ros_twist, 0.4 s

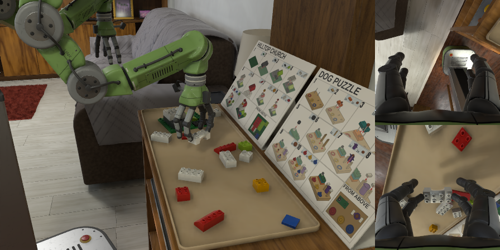R 411 -280 76, -1 -2 -100, 98 21 -2, 76, tips 18 -46 147, 18 46 147, -18 37 146, -18 -38 147. L 392 321 190, 0 0 -100, 0 -100 0, 126, tips 18 74 147, 18 -74 147, -18 -74 147, -18 74 147. Base. Camera -147 -1058 523, 52 75 -41, 83 -56 0

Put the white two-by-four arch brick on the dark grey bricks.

right_twist: {linear: {x: 0.090, y: 0.276, z: -0.002}, angular: {x: -0.01, y: -0.01, z: -0.51}}
right_gripper: {position: 0.076}
right_thumb: {thumb_x: 0.000, thumb_y: 0.000, thumb_z: 0.000}
right_index: {index_x: 0.000, index_y: 0.000, index_z: 0.000}
right_middle: {middle_x: 0.000, middle_y: 0.000, middle_z: 0.000}
right_ring: {ring_x: 0.000, ring_y: 0.000, ring_z: 0.000}
left_twist: {linear: {x: 0.000, y: 0.001, z: 0.000}, angular: {x: 0.00, y: 0.00, z: 0.00}}
left_gripper: {position: 0.126}
left_thumb: {thumb_x: 0.000, thumb_y: 0.000, thumb_z: 0.000}
left_index: {index_x: 0.000, index_y: 0.000, index_z: 0.000}
left_middle: {middle_x: 0.000, middle_y: 0.000, middle_z: 0.000}
left_ring: {ring_x: 0.000, ring_y: 0.000, ring_z: 0.000}
cmd_vel: {linear: {x: 0.000, y: 0.000}, angular: {z: 0.000}}
